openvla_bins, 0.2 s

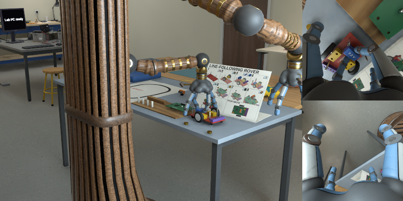R 631 30 1735, 1 96 27, -64 -20 74, 195, tips 0 -110 179, 109 0 179, 0 109 179, -109 0 179. L 281 51 2180, 1 96 27, -59 -22 78, 23, tips 0 20 178, 115 0 177, 0 -22 178, -117 0 177. Base. Camera 1467, -1 -96 -27

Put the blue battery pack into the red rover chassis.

128 128 128 128 128 128 255 128 128 128 128 128 128 128 128 128 128 128 128 128 128 128 128 128 128 10 128 136 131 128 128 128 128 118 132 129 128 128 128 128 128
